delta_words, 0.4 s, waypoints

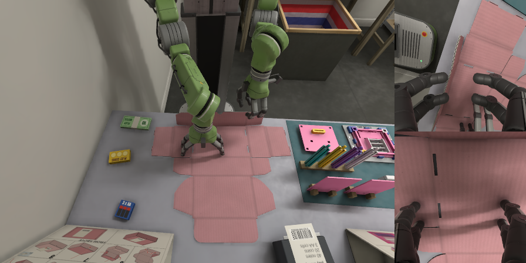R 11 647 344, 0 100 -1, 100 0 2, 126, tips 19 -74 146, 18 75 146, -18 74 146, -18 -74 146. L 183 560 458, -4 99 -11, 29 -10 -95, 36, tips 18 26 131, 18 -26 131, -18 -25 131, -18 26 131. Base. Camera 661, -1 84 55, 100 1 0

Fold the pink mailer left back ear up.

R left 2 down 12 away 4 tipaway 1 ccw 1 close 9t499506503i500493503m500497502r500502502 L right 25 up 3 near 32 tipaway 5 ccw 30 tipleft 7 close 1t500500500i500500500m500499500r500500500 B500500500
